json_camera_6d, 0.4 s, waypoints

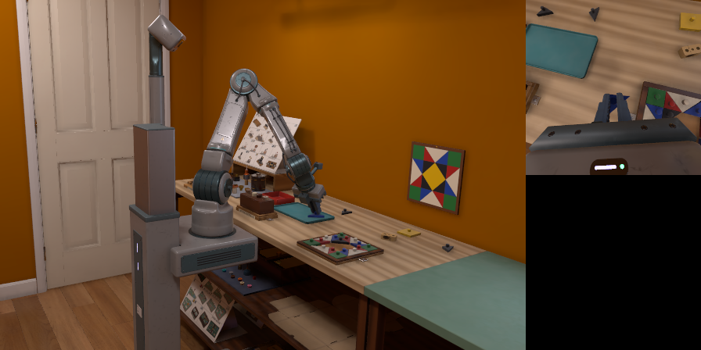R 195 128 1852, 33 72 61, 79 15 -60, 12. Base. Camera 604, 2 -98 -21
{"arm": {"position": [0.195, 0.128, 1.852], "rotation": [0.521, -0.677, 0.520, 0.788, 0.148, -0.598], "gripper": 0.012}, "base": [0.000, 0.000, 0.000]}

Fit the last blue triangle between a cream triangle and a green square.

{"arm": {"position": [0.198, 0.167, 1.733], "rotation": [0.614, -0.654, 0.442, 0.687, 0.166, -0.708], "gripper": 0.000}, "base": [0.000, 0.000, 0.000]}
